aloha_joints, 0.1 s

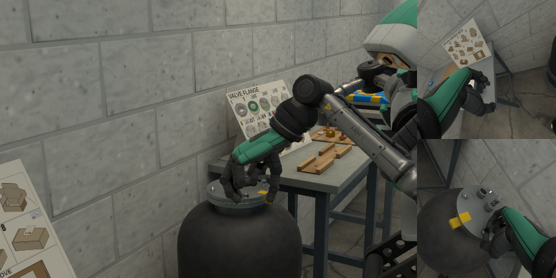R joints 118 69 -127 125 -123 43 -130, 470 -202 33, 0 0 -100, 94 34 0, 4, tips 18 34 105, 18 63 108, 7 44 71, -10 40 63, -21 39 57. L joints 136 113 -96 137 82 -91 31, 339 399 231, 0 -1 -100, -99 -17 1, 44, tips 15 -17 125, 24 -76 125, 6 -77 125, -10 -40 66, -22 -39 60. Torso joints 246. Base. Camera 113 1223 567, 34 -90 -26, -94 -35 -3
[2.381, 1.981, -1.669, 2.387, 1.432, -1.591, 0.549, 0.46, 0.015, -0.017, 0.125, 0.024, -0.076, 0.125, 0.006, -0.077, 0.125, -0.010, -0.040, 0.066, -0.022, -0.039, 0.060, 2.054, 1.203, -2.216, 2.176, -2.154, 0.758, -2.261, 0.04, 0.018, 0.034, 0.105, 0.018, 0.063, 0.108, 0.007, 0.044, 0.071, -0.010, 0.040, 0.063, -0.021, 0.039, 0.057, 0.246, 0.000, 0.000, 0.000]

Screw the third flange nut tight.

[2.379, 1.982, -1.672, 2.388, 1.430, -1.588, 0.549, 0.46, 0.015, -0.017, 0.125, 0.024, -0.076, 0.125, 0.006, -0.077, 0.125, -0.010, -0.040, 0.067, -0.021, -0.040, 0.059, 2.024, 1.201, -2.189, 2.181, -2.186, 0.785, -2.209, 0.00, 0.019, 0.037, 0.104, 0.019, 0.059, 0.106, 0.007, 0.044, 0.068, -0.010, 0.040, 0.061, -0.020, 0.040, 0.055, 0.247, 0.000, 0.000, 0.000]
